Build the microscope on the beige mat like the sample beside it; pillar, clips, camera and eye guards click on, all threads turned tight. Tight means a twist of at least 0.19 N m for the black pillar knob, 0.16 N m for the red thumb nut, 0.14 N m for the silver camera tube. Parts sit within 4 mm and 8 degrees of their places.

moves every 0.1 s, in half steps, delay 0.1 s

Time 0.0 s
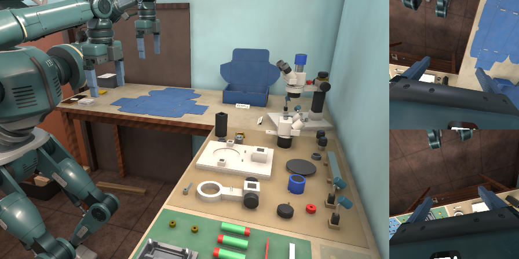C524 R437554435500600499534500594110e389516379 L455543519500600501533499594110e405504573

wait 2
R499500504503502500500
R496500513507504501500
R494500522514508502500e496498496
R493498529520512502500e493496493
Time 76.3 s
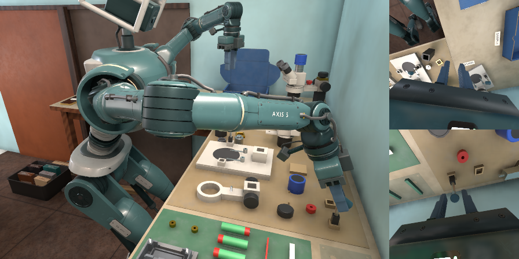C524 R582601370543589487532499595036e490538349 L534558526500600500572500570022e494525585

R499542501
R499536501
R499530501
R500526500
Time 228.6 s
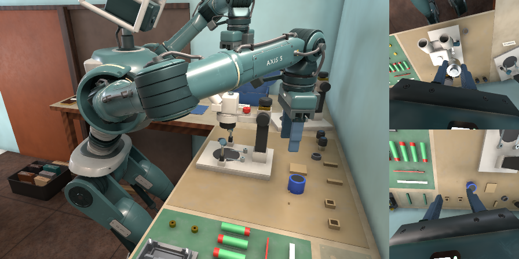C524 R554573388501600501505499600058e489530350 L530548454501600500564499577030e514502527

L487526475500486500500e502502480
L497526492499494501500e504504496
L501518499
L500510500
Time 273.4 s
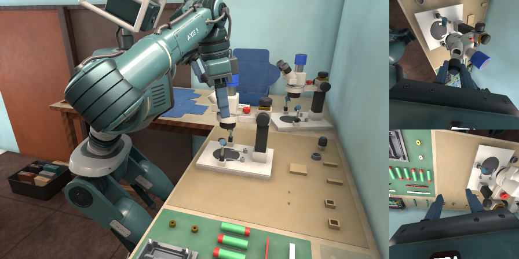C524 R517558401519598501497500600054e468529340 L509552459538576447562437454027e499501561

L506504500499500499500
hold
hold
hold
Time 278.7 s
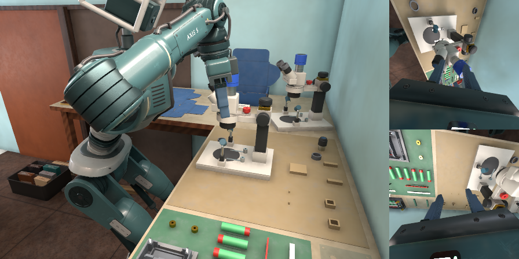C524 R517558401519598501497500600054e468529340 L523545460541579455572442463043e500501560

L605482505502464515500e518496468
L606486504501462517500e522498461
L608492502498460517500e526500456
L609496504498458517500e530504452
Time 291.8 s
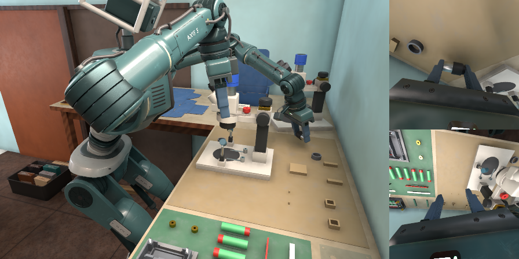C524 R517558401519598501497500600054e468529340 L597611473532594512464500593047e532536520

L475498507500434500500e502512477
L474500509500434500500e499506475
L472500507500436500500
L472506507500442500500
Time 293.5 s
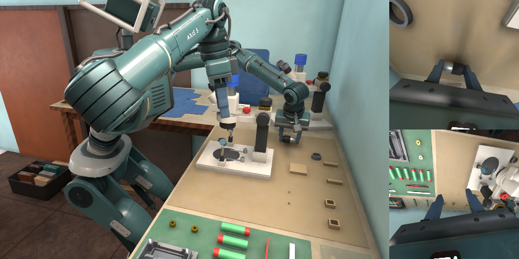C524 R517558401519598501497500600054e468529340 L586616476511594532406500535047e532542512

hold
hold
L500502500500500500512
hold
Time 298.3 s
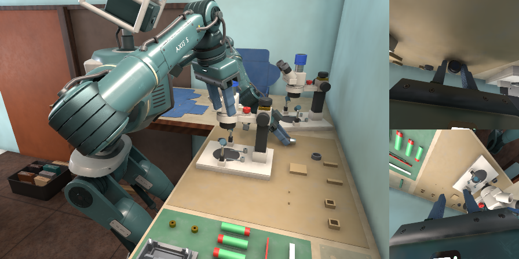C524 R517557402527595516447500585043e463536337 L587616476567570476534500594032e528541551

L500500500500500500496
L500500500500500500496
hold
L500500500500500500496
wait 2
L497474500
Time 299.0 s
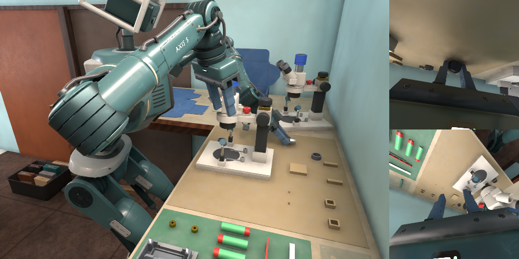C524 R517557402527595516447500585043e463536337 L587616476567570476534500594027e528541551

L496446499500500503500
L487420496502500507500e482436502
L478408494505500510500e477424496
L471398490505498512500e473424494
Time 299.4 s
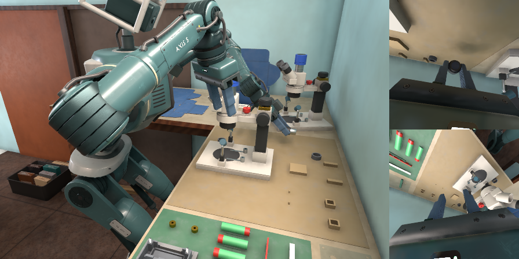C524 R517557402527595516447500585043e463536337 L584600475564573477534500594027e525529552

L465398488505498515500e471432496
L464398489505500515500e470440497
L464398489507500517500
L465400491507498517500
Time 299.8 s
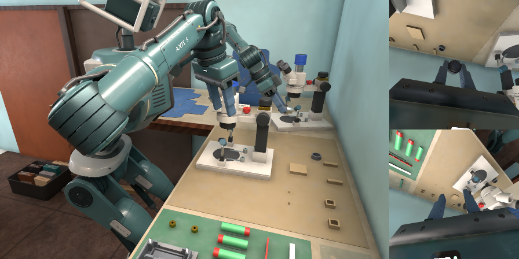C524 R517557402527595516447500585043e463536337 L577581473557580479534500594027e520518551

L464398489507498517500
L462398488507498519500e478460480
L462400488507498519500e480462474
L460400488507500519500e480464471
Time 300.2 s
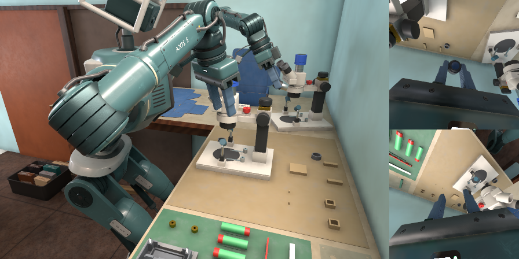C524 R517557402527595516447500585043e463536337 L568556470544589485532501595027e514507547

L453404487507500519500e481464467
L439412481508498518500e479464463
L426424477508498518500e479466460
L412444472507498519500e477470463
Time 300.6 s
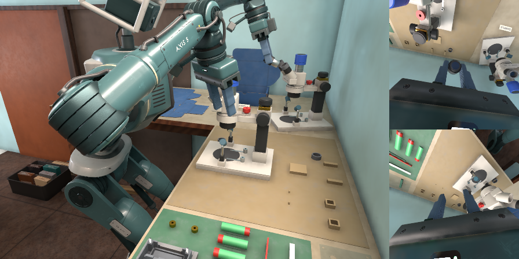C524 R517557402527595516447500585043e463536337 L557538467532594489532500595027e510501542

L403464467507498519500e477472466
L397482465507498519500e480476466
L395494465507498519500e481480470
L392500465507498519500e481482470
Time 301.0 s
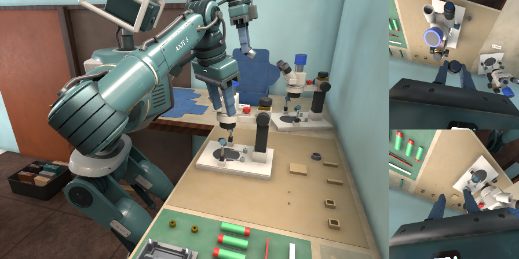C524 R517557402527595516447500585043e463536337 L532531458517598494531500595027e505494532

L392500465505500518500e481484467
L392502465505500515500e480484466
L395506465505498515500e481486464
L412532470504498517500e491494471
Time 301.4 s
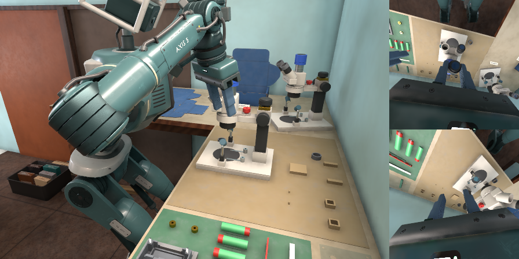C524 R517557402527595516447500585043e463536337 L509532450505600499530500595027e500490525

L435562477504500517500e517514478
L471580487504500514500e543532485
L501578493502500510500e546536490
L515560495502500507500e532526494
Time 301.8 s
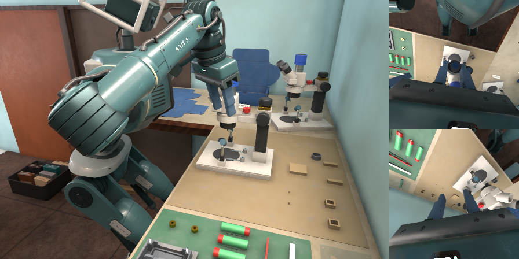C524 R517557402527595516447500585043e463536337 L501547447495600501530500595027e506495521

L517538496
L514522496
L510512498
L507508498
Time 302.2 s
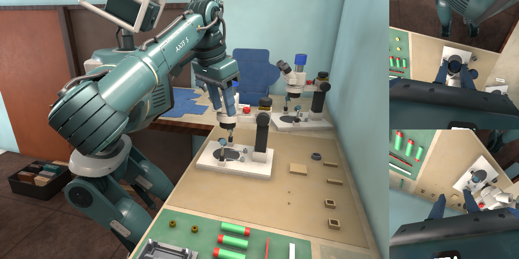C524 R517557402527595516447500585043e463536337 L504553446493600502530500595027e509498520

L504504498
L501502499
hold
hold
L504504498501498501500
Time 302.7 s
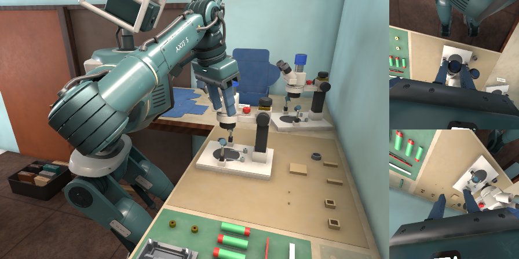C524 R517557402527595516447500585043e463536337 L505554446493600502530500595027e510498520

L507506498
L510508498500498503500
L507506498
L507506498
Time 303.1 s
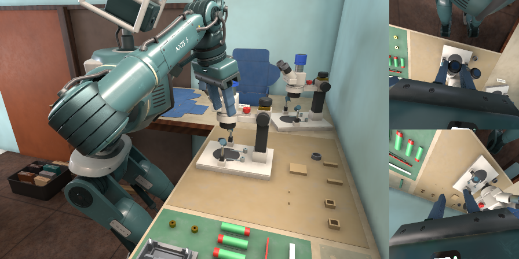C524 R517557402527595516447500585043e463536337 L506555445492600502529500596027e511499519

L505506497
hold
hold
hold
L504504498
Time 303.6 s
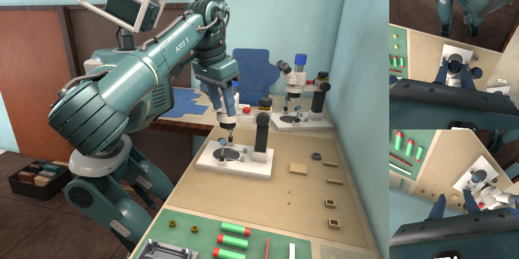C524 R517557402527595516447500585043e463536337 L507556445492600502529500596027e511500519

L508510500
L510512498
L510512498
L508510497
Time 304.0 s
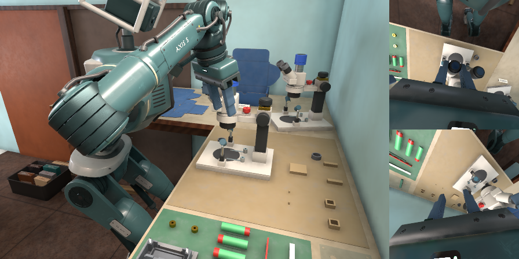C524 R517557402527595516447500585043e463536337 L509559444492600502529500596027e513501518

L507508498
hold
hold
hold
L503506500501500499512
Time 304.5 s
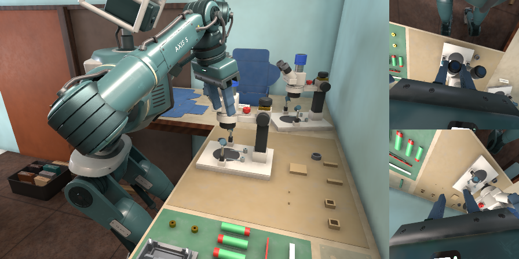C524 R517557402527595516447500585043e463536337 L509559444492600502529500596027e513502518

hold
hold
L500500500
R514506502500498500500 L493490502
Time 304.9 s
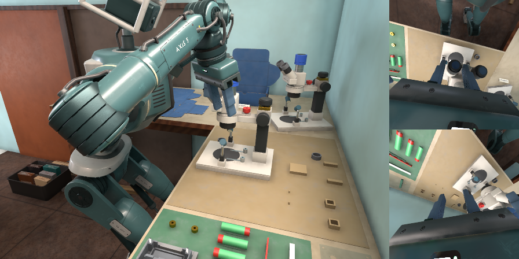C524 R517557402527595516447500585043e463536337 L510560444492600503529500596039e513502518

R541518505501496499500 L482478505
R568530507501494499500 L476472508500500500504
R587536513501492499500e548490516 L478472513499500499500
R596538519501490499500e556490521 L481478518499502499500
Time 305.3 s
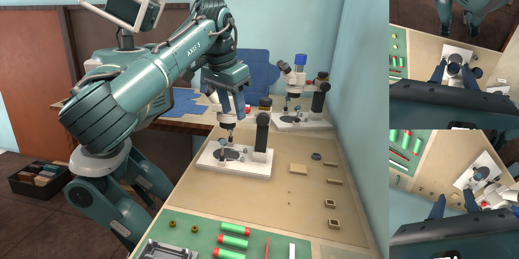C524 R528562403527595518444500583043e470535339 L506555445492600502529500596043e511499520

R598536526501488496500e564492528 L482486527499504499500
R598536531501488496500e571496534 L484496539500506497500
R597532538501488496500e572496540 L486508557500508494500e492494557
R596528546503486497500e572496545 L495520578497512492500e493502580
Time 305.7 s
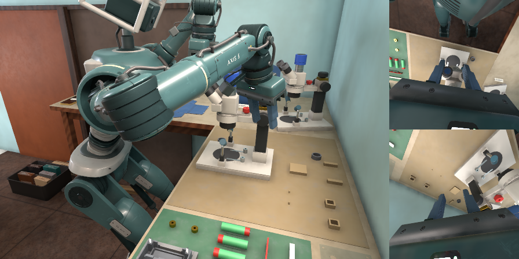C524 R546569408526594521438500578043e481534344 L503553451494600502531500595043e509498525

R594524551504486496500 L505526593495516490500e496514601
R592522556503486494500 L520528601494520489500e496526609
R591522557501486496500 L535528599495520488500
R590524559503486497500 L549530592495520488500
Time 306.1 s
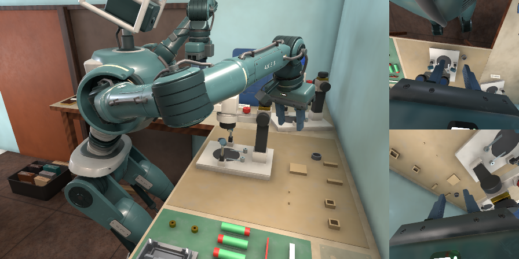C524 R569575420526593526429500571043e501534359 L505559473503600498544501590043e508503552

R588528560504486496500 L560534586494520489500
R581534562504486496500 L564536573494518489500
R574542564503488497500 L563540559495516490500
R569552564503488497500 L555538541497512492500e490544547
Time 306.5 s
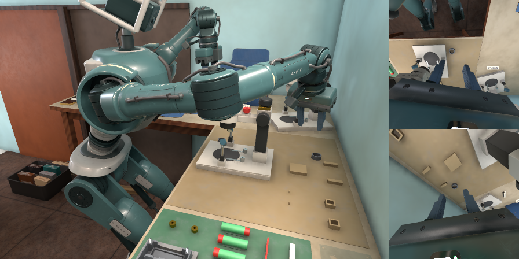C524 R587582434524592530422500563043e514540375 L517566490511599492556500583043e506517571

R562558566503488497500 L540530525497506495500e492526527
R552562559503490497500 L526520513500504497500
R539564546503492497500 L516512506
R527558530 L510508504499502499500
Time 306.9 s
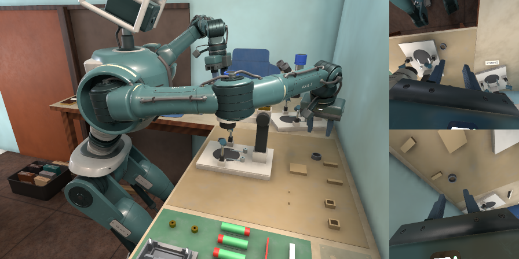C524 R599595447522591534417500556043e522549392 L525572496514599490560500580043e505521575

R515542516501498499500 L506504503
R506528508 L504502501
R501518501e500500503
R499512501e500498500 Le500498497
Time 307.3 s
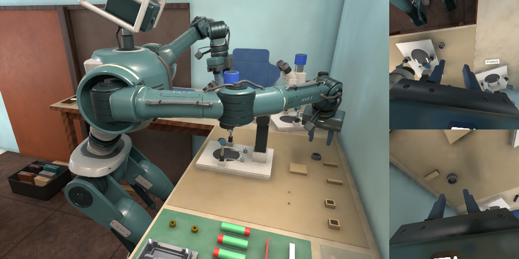C524 R602603450523591535416500555043e523553396 L527573496514598489561500579043e505522576

R500506500
hold
hold
hold
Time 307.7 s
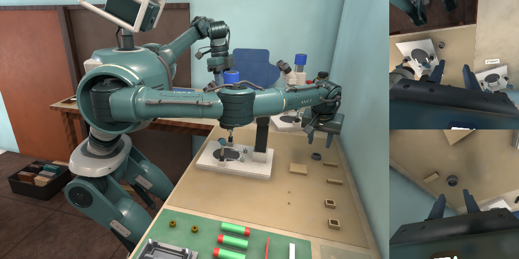C524 R602605450523591535416500555043e523553396 L527573496514598489561500579043e505522576

R499500501
hold
hold
hold
R500518500
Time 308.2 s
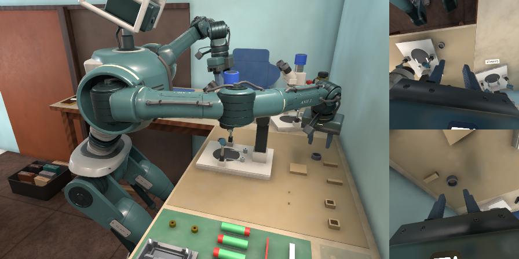C524 R602605450523591535416500555043e523553396 L527573496514598489561500579043e505522576

R500538500
R500542500500498500500
R500536500
R500530500
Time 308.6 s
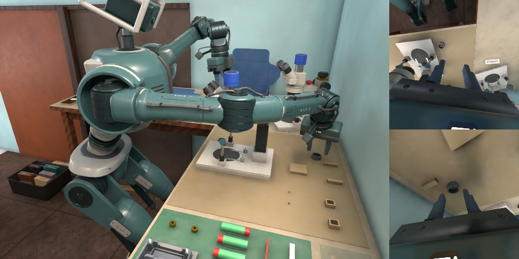C524 R602612450522591535416500554043e523556396 L527573496514598489561500579043e505522576

R499526499
R500514500
R500504500
hold
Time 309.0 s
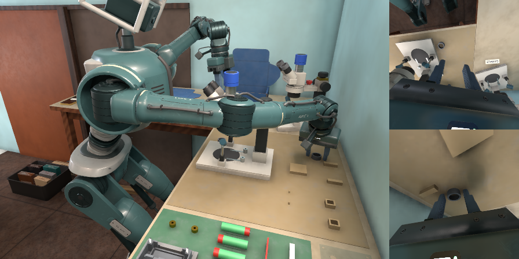C524 R602616450523591535416500554043e523559396 L527573496514598489561500579043e505522576

R500500500500500500460
R501500499500500500460
R500500500500500500460
R500500500500500500467
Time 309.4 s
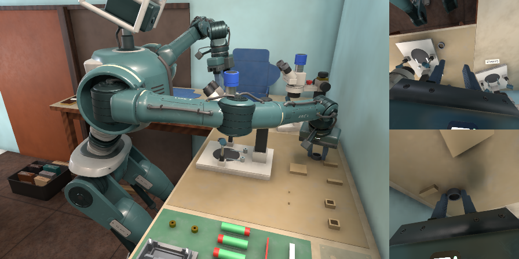C524 R602617450523591535416500554030e523559396 L527573496514598489561500579043e505522576

hold
R500500500
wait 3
R497474500
R494446500497496500500
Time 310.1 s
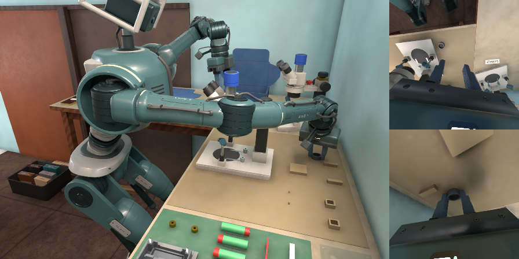C524 R602617450523591535416500554029e523559396 L527573496514598489561500579043e505522576

R482418502494490500500e498450487
R468406503492486500500e495438482 Le500500500
R462396504489482501500e491432486
R459398504487478502500
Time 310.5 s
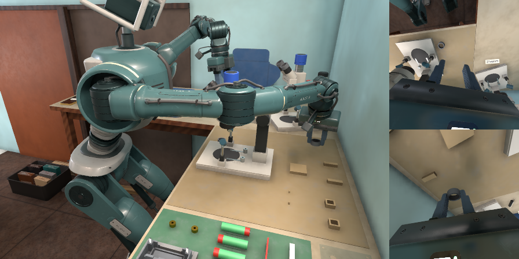C524 R598601450521592533413502549029e522549393 L527573496514598489561500580043e505522576

R462394504487476499500 L500498500
R460396502486476498500
R462396504486474498500
R461396505486472498500e487438518
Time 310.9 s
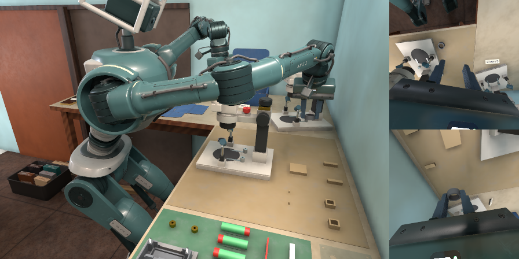C524 R588575451516595525405508531029e519534393 L527573496514598489561500579043e505522576

R462396504484472497500e484436521
R463394502484472494500e482440524
R463396505484470494500e480444528
R462396504484470494500e479446530
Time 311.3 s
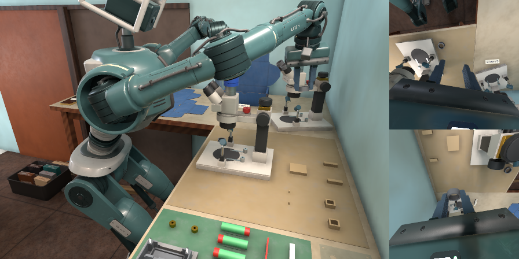C524 R580552451515597517401514508029e515521398 L527574496514598489561500579043e505522576

R458400505485470492500e476448524
R449408506487468491500e471452512
R427438510487468491500e468460479
R404470511487468488500
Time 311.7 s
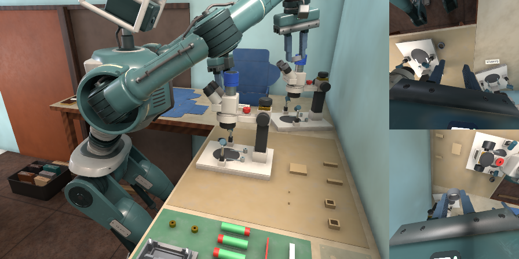C524 R569532453519598510404520483029e509510399 L527573496514598489561500579043e505522576

R395490513488470489500
R392498516490470491500
R393504517491470489500e471484458
R393510517492470488500e471484463
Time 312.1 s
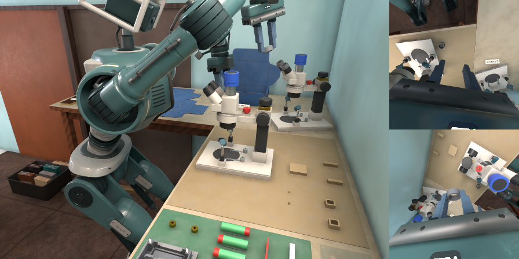C524 R549529455525597507411526462029e504507390 L527573496514598489561500579043e505522576

R395524516494472489500e477490469
R400540516492474491500e483496474
R404554514494474492500e489500479
R407558517495476490500e492500485
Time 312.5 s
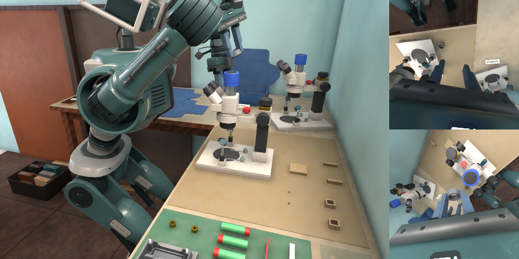C524 R524536459534594507426531440029e498505382 L527573496514598489561500579043e505522576

R416554516497480492500e494496495
R430548512497484495500e496496502
R456540507500490497500
R486534501501494499500
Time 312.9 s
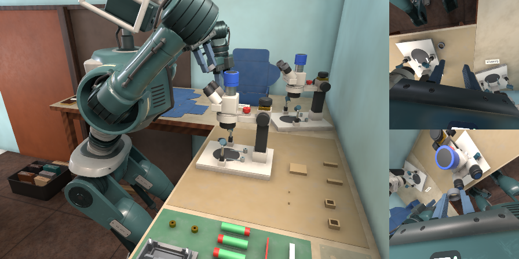C524 R507547461538592509437533430029e497504382 L527573496514598489561500579043e505522576

R503522497
R507512498
R506508500
R504506498
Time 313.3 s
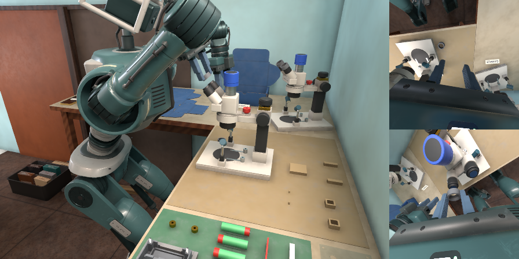C524 R507551461539592511438534429029e499506381 L527573496514598489561500579043e505522576

hold
hold
hold
R504504498499500499500
R507508498
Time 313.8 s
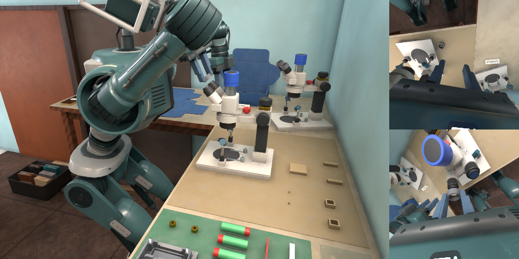C524 R508552461538592511438534429029e499506380 L527573496514598489561500579043e505522576

R507510498
R507508498
R505508497
R504508498
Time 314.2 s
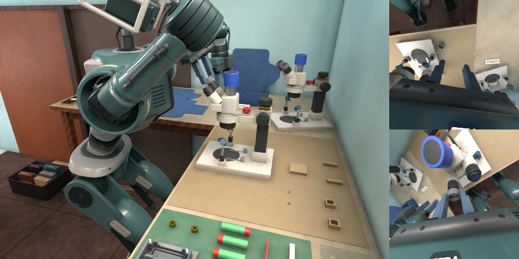C524 R509554460539592510439534429029e500507380 L527573496514598489561500579043e505522576

hold
R503502500
hold
hold
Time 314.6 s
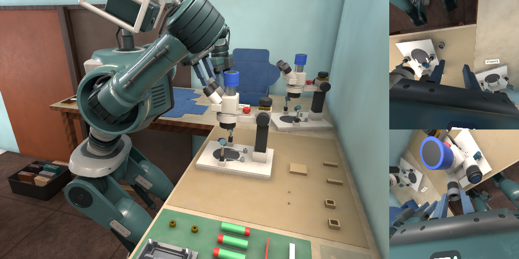C524 R510555460539592510439534429029e500508380 L527573496514598489561500579043e505522576

hold
R501502499
R506508500499500499500
R510514498
R513520498
R517524496497502500500
